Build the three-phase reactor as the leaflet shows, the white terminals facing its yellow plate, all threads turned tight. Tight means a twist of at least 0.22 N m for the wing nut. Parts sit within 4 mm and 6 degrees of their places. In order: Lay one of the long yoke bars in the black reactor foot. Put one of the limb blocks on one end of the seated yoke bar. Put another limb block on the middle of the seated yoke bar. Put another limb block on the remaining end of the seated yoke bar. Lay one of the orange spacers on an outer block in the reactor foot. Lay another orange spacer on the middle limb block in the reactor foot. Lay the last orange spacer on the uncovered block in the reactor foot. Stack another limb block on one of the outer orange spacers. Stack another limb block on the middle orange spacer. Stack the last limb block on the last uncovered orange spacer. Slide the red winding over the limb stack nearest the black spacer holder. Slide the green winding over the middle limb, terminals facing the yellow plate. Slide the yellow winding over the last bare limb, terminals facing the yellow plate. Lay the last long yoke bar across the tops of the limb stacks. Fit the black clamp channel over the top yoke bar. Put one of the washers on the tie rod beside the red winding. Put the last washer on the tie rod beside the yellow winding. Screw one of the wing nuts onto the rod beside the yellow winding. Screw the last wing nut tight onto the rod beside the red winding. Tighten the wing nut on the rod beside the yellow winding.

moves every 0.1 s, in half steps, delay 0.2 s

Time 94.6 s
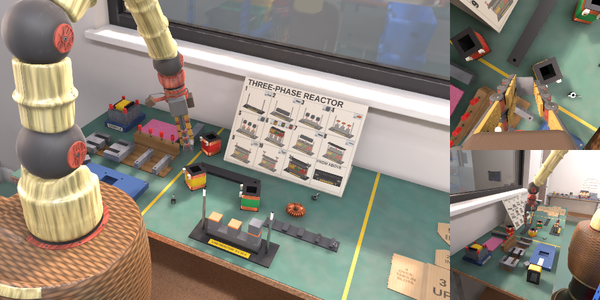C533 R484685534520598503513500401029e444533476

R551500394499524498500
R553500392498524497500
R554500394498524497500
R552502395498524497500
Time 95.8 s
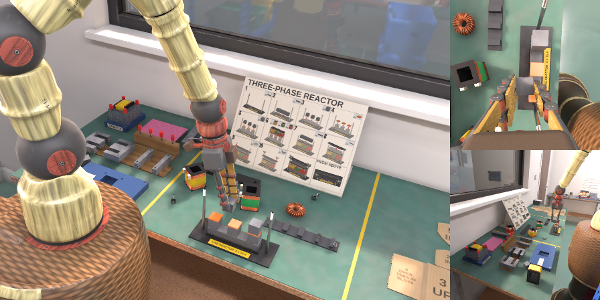C533 R515687469522597491463500407029e454530448

R506512488
R502502499
hold
hold
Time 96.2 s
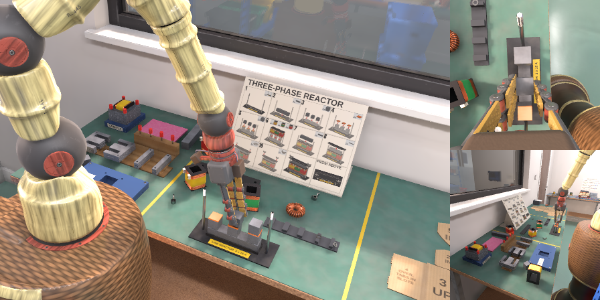C533 R519691462523597489458499409029e457533445

hold
hold
hold
R497496502
hold
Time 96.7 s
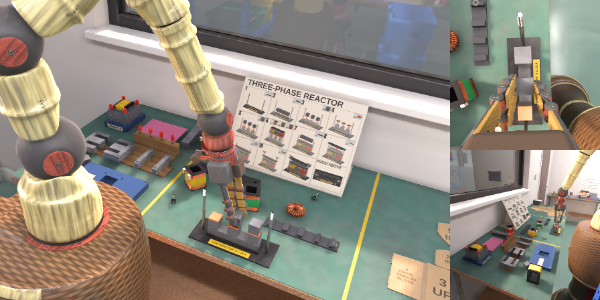C533 R519691462523597489458499409029e457533445

hold
hold
R496500501
R494504502500502500500
R496504501
